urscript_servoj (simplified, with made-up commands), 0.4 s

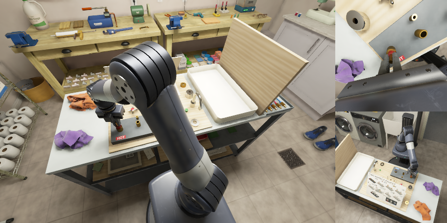R joints -34 38 83 0 59 54, 451 263 104, 0 -1 -100, -34 -94 1, 11. Torso joints 524. Base. Head -17 52. Camera 12 132 682, 59 -18 -78, -30 -96 0
servoj([-0.5926, 0.6557, 1.4530, -0.0032, 1.0368, 0.9359])
rq_move(230)
set_torso([0.524])
set_base([0.000, 0.000, 0.0000])
set_head([-0.3002, 0.9025])

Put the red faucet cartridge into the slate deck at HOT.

servoj([-0.5942, 0.6781, 1.4670, -0.0037, 1.0011, 0.9379])
rq_move(236)
set_base([0.000, 0.000, 0.0006])
